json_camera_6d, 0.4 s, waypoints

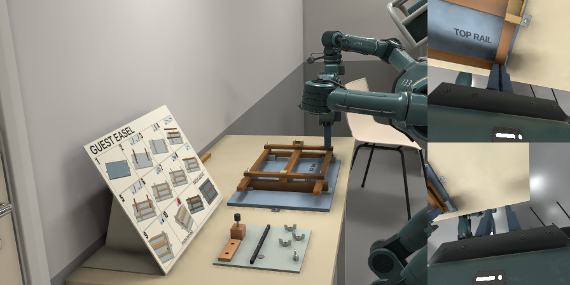R 448 -178 1922, 6 96 26, 31 -27 91, 30. L 386 1 1723, 6 96 26, 30 -27 92, 4. Base. Camera 1323, -6 -96 -26
{"right": {"position": [0.448, -0.178, 1.922], "rotation": [-0.950, -0.022, 0.311, 0.305, -0.269, 0.914], "gripper": 0.030}, "left": {"position": [0.386, 0.001, 1.723], "rotation": [-0.952, -0.018, 0.306, 0.299, -0.265, 0.917], "gripper": 0.004}, "base": [0.000, 0.000, 0.000]}

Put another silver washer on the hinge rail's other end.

{"right": {"position": [0.448, -0.178, 1.922], "rotation": [-0.950, -0.022, 0.311, 0.305, -0.269, 0.914], "gripper": 0.030}, "left": {"position": [0.386, 0.001, 1.723], "rotation": [-0.952, -0.016, 0.306, 0.299, -0.265, 0.917], "gripper": 0.024}, "base": [0.000, 0.000, 0.000]}
